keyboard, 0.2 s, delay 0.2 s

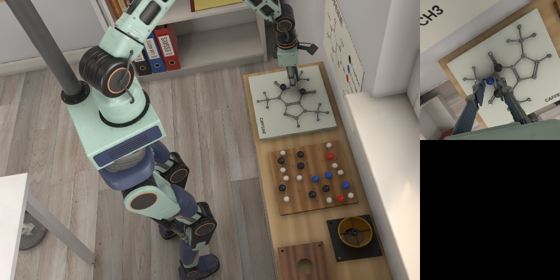R 98 1209 1056, 11 99 -1, -17 0 -99, 30. Base. Camera 1260, -13 81 57, 99 16 0

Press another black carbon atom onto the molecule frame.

> r13 s25 q1
